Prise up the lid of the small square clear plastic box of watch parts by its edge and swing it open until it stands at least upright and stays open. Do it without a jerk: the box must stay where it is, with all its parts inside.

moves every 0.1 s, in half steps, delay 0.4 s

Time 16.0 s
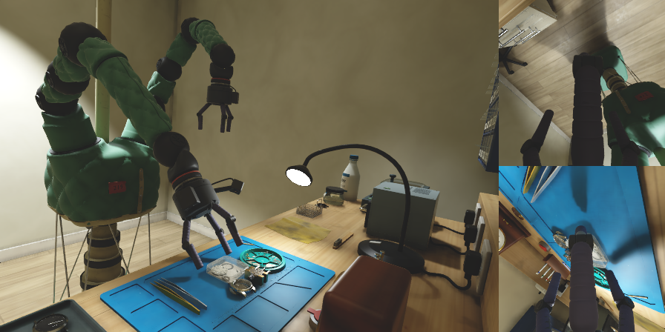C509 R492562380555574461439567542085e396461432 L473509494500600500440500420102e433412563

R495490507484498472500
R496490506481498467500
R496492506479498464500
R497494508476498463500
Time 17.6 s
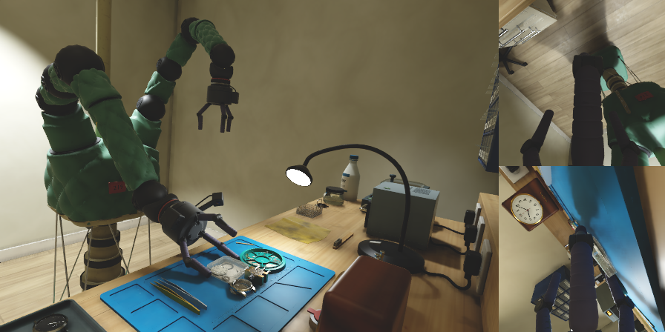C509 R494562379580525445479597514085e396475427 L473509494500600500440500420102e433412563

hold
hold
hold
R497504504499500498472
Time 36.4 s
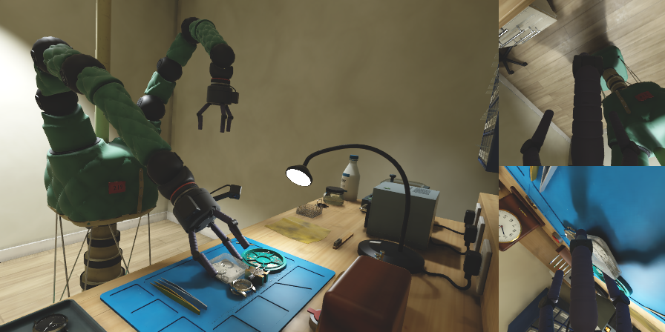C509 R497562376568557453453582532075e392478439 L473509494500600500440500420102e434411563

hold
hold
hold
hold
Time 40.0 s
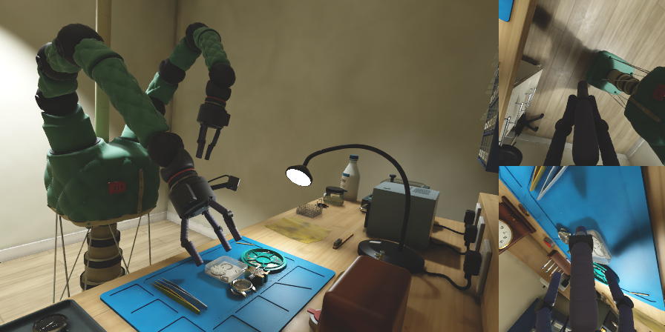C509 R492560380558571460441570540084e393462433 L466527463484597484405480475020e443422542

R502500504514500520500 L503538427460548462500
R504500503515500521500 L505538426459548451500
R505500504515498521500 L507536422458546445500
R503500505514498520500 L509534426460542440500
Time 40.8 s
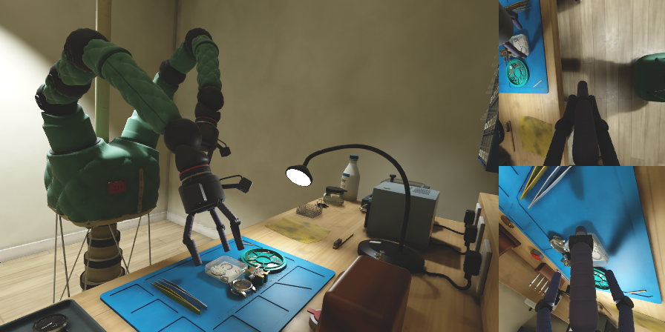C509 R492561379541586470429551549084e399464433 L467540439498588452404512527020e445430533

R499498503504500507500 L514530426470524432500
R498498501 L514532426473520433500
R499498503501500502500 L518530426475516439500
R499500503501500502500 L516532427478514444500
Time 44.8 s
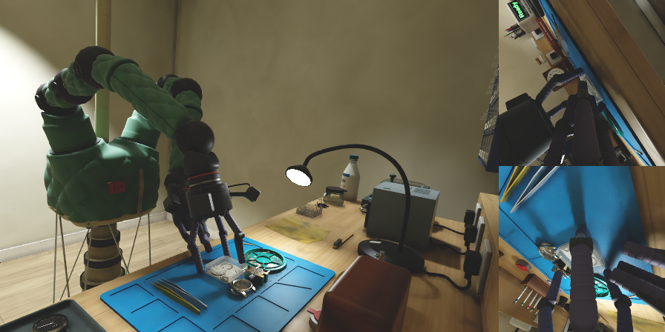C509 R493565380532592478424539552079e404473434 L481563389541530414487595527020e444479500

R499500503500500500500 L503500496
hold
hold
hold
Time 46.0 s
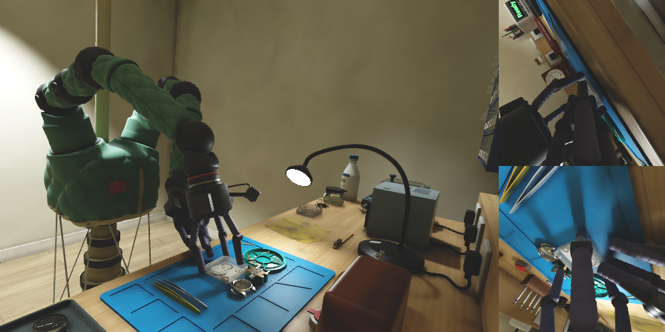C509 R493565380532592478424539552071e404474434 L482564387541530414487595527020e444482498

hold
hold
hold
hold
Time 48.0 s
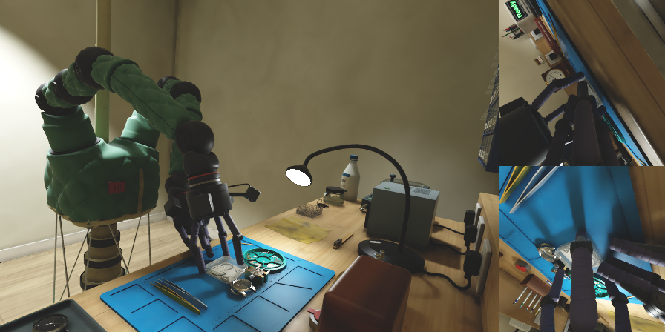C509 R493565380532592478424539552071e404474434 L482564387541530414487595527020e444482498

hold
hold
R498498505 L500498500
R498496505 L501500497
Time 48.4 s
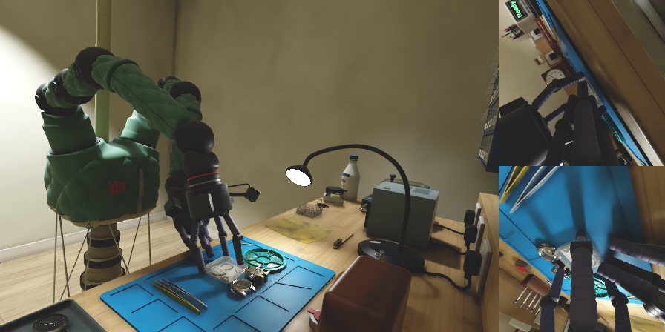C509 R493565380532592478424539552071e404474434 L482564387541530414487595527020e444482498

R498492505 L503502496
R498490505 L503504496
R497486504 L503502496
R499484503 L503500496
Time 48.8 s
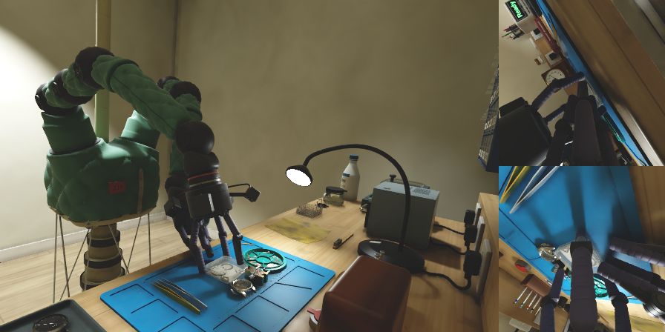C509 R493565380532592478424539552071e404474434 L482564386541530414487595527020e444482498

R499486503
R499488503 L502498499
hold
hold
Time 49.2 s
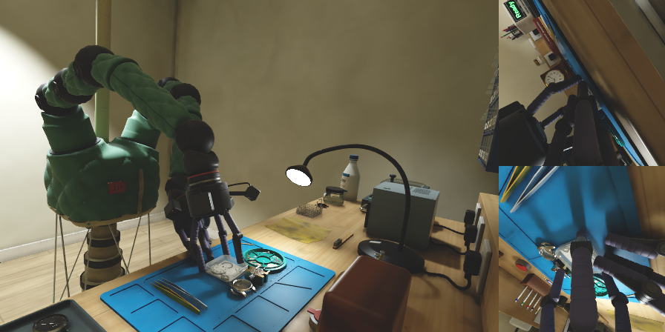C509 R493565380532592478424539552071e403473434 L483565385541530414487595527020e444483498

L499498503
hold
hold
hold
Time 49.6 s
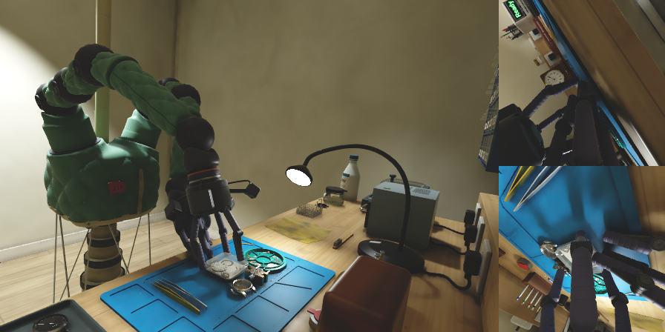C509 R493564380532592478424539552071e403472434 L483565385541530414487595527020e443484497

hold
hold
hold
hold
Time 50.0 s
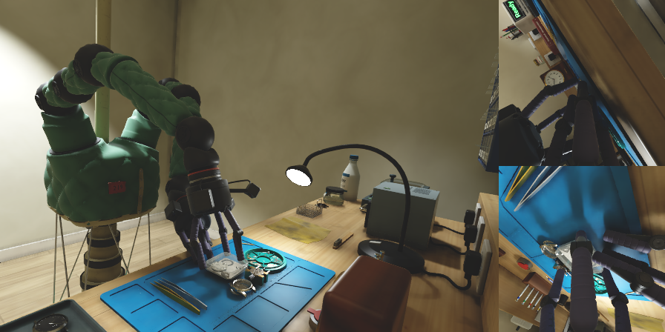C509 R493563380532592478424539552071e403472434 L483565385541530414487595527020e443484497

hold
hold
hold
hold
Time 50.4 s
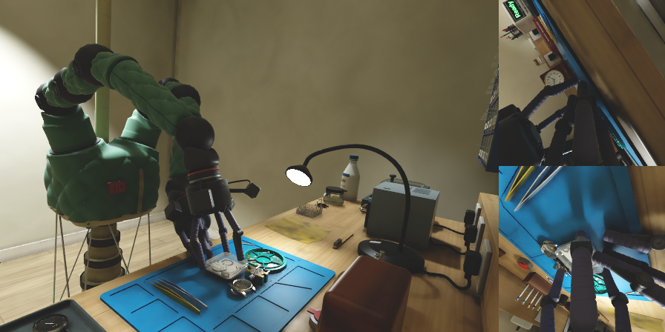C509 R493563380532592478424539552071e403472434 L483565385541530414487595527020e443484497

hold
hold
hold
hold
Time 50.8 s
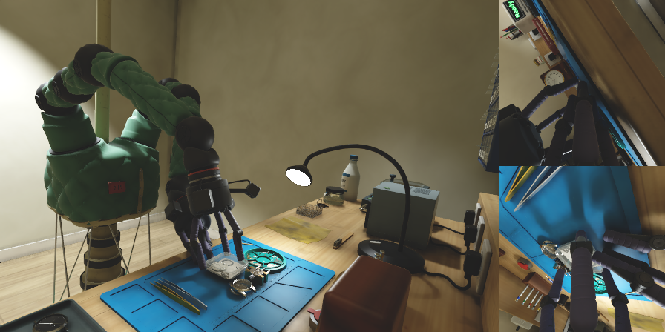C509 R493563380532592478424539552071e403472434 L483565385541530414487595527020e443484497

hold
hold
hold
hold
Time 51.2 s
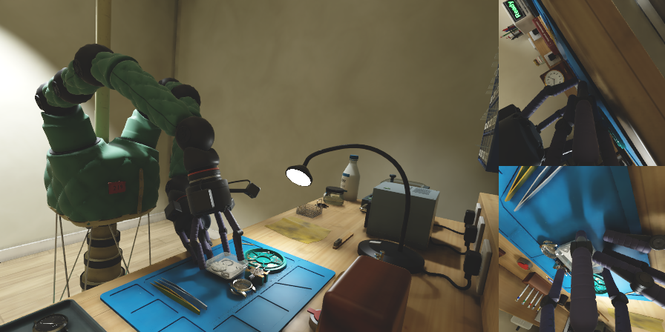C509 R493563380532592478424539552071e403472434 L483565385541530414487595527020e443484497

hold
hold
hold
hold
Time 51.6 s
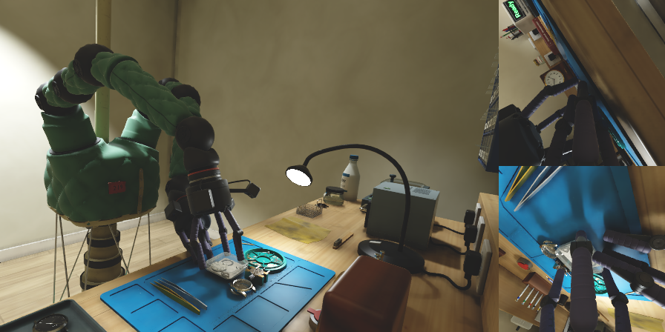C509 R493563380532592478424539552071e403472434 L483565385541530414487595527020e443484497

hold
hold
hold
hold
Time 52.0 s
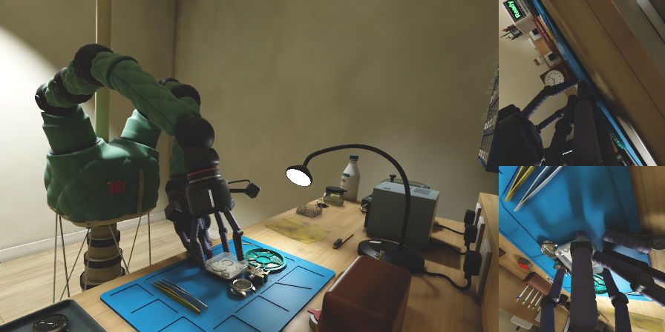C509 R493563380532592478424539552071e403472434 L483565385541530414487595527020e443484497

hold
hold
hold
L500496500
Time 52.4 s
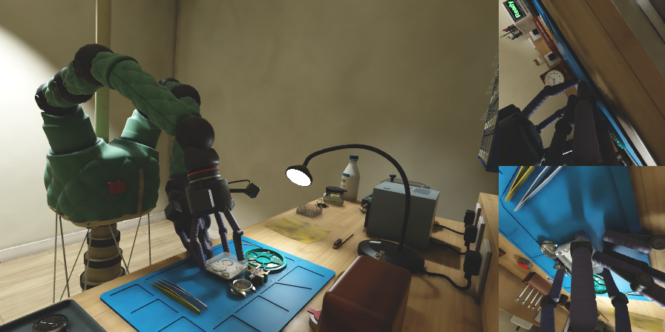C509 R493563380532592478424539552071e403472434 L483565385541530414487595527020e443484497

L501498497
L503498496
L504498495
L504496495
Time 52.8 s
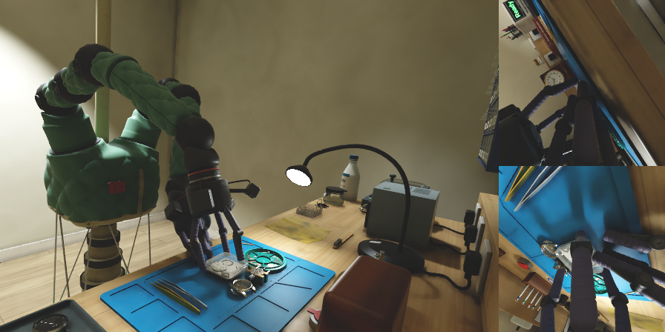C509 R493563380532592478424539552071e403472434 L483565385541530414487595527020e443484497

L504496495
R499498503 L504496498
R498500505
R498502505
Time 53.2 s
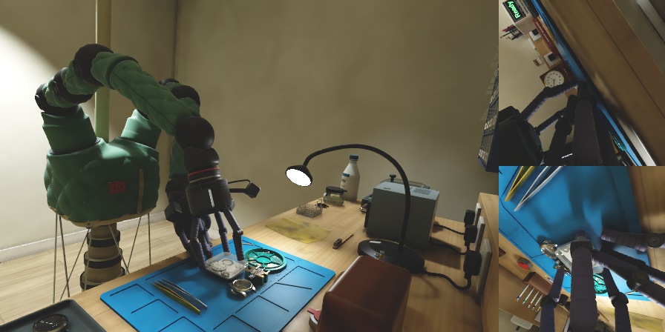C509 R493563380532592478424539552071e403472434 L483566384541530414487595527020e443485497

R498506505
hold
R496508505 L503498501
R496506505
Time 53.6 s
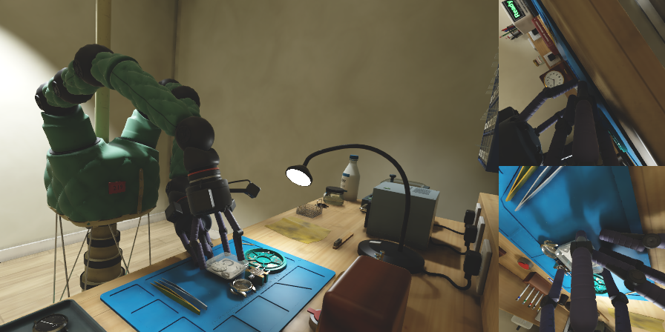C509 R493563380533592478424539552071e403472434 L484566383541530414487595527020e443486497

R496510505
R497512504
hold
R497514504
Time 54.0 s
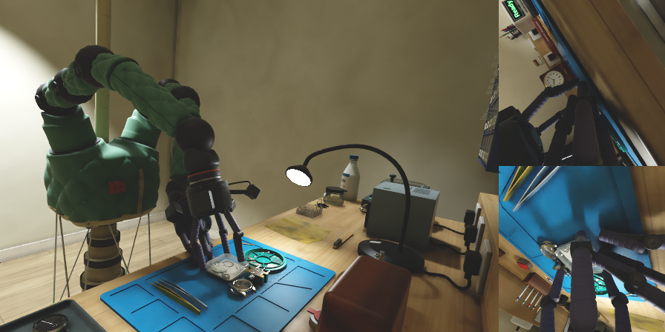C509 R493564380533592478424540552071e403473434 L484566383541530414487595527020e443486497

R497516504
R497518504
hold
R497520504 L501496502
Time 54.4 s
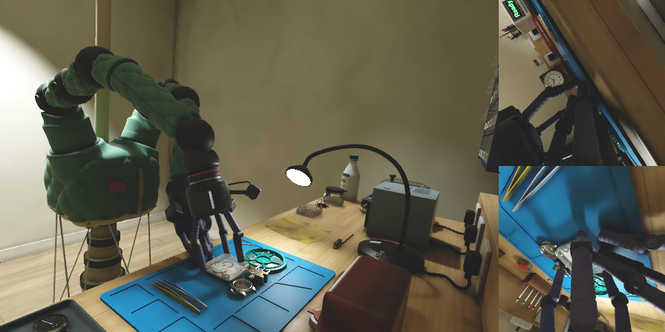C509 R493564380532592478424539552071e404473434 L484566383541530414487595527020e443486497

hold
hold
hold
hold
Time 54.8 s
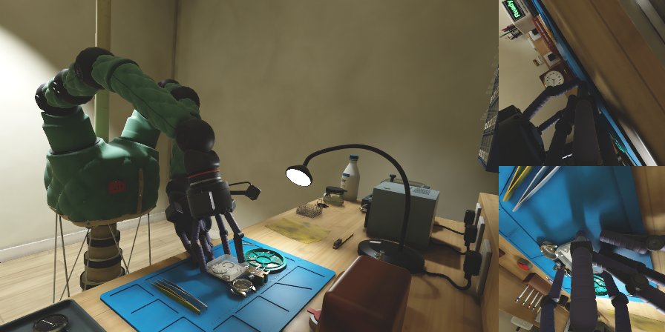C509 R494565379533592478424540552071e404474434 L484566383541530414487595527020e443486497

hold
hold
hold
hold
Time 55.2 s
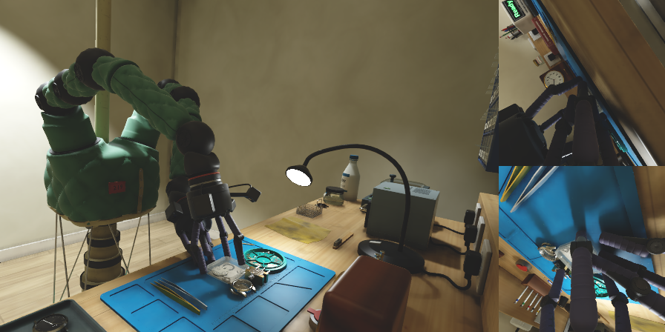C509 R494565379533592477424540552071e404474434 L484566383541530414487595527020e443486497

hold
hold
hold
hold
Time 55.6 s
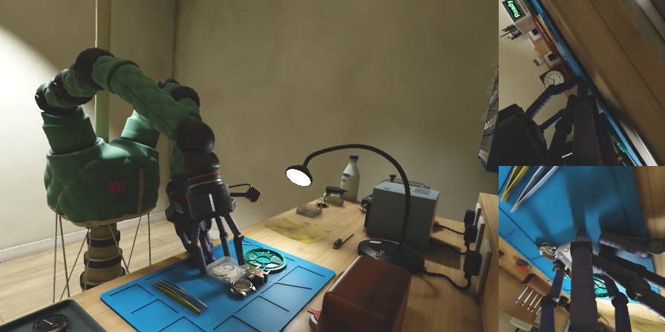C509 R494565379533592477424540552071e404474434 L484566383541530414487595527020e443486497

hold
hold
hold
hold
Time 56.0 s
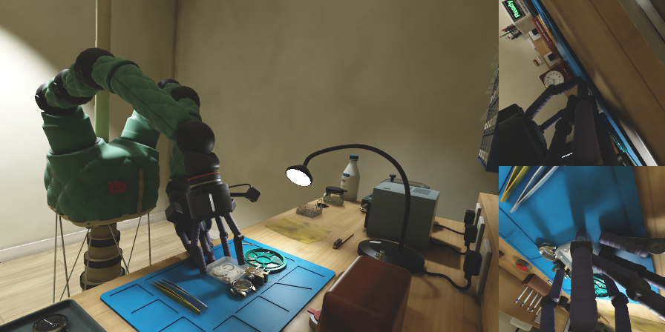C509 R494565379533592477424540552071e404474434 L484566383541530414487595527020e443486497

hold
hold
hold
hold
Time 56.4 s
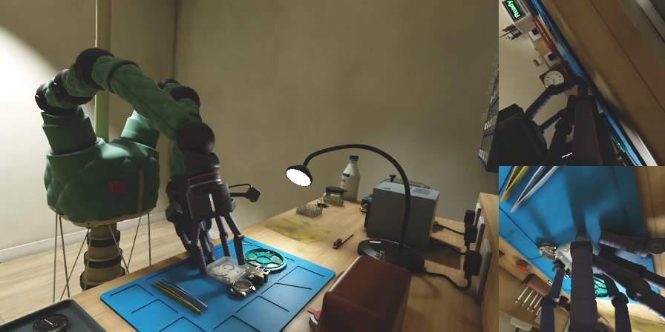C509 R494565379533592477424540552071e404474434 L484566383541530414487595527020e443486497

hold
hold
hold
hold
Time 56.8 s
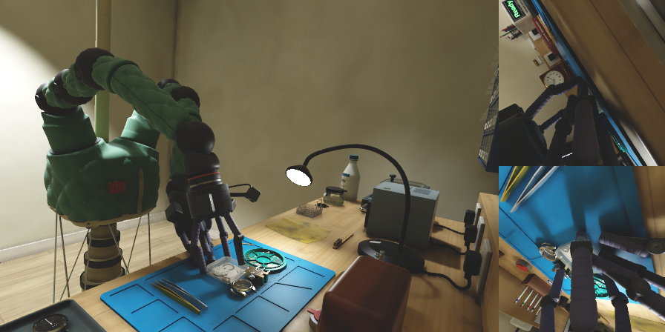C509 R494565379533592477424540552071e404474434 L484566383541530414487595527020e443486497

hold
hold
hold
hold
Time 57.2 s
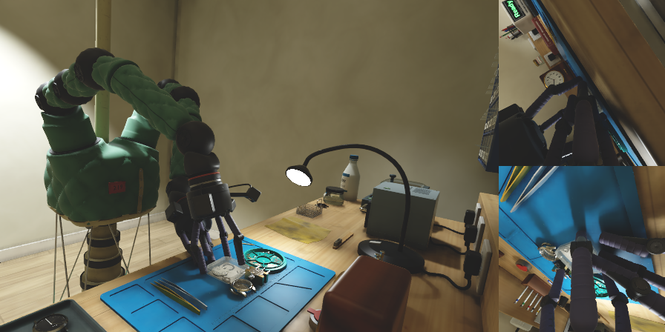C509 R494565379533592477424540552071e404474434 L484566383541530414487595527020e443486497

hold
hold
hold
hold
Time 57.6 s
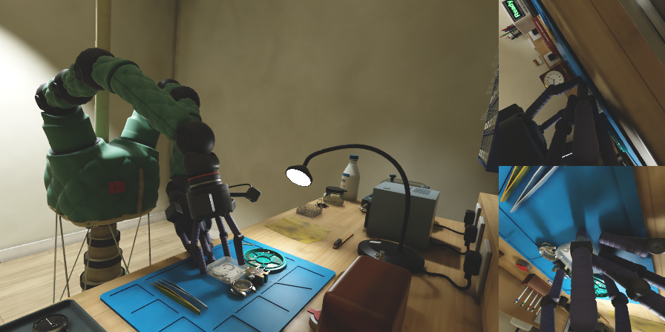C509 R494565379533592477424540552071e404474434 L484566383541530414487595527020e443486497

hold
hold
R495508507 L499494507
R495506507 L495490512501498502500
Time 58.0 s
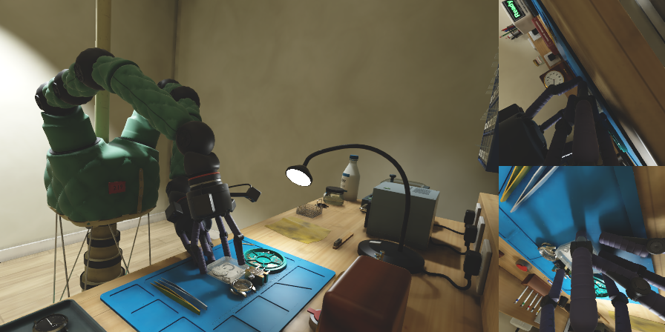C509 R494565379533592477424540552071e404474434 L484566383541530414487595527020e443486497

R495502507 L490484521496492506500
R496500506 L486482525490486512500
R496498506 L483478529483480520500
R496494506 L481480530478474527500
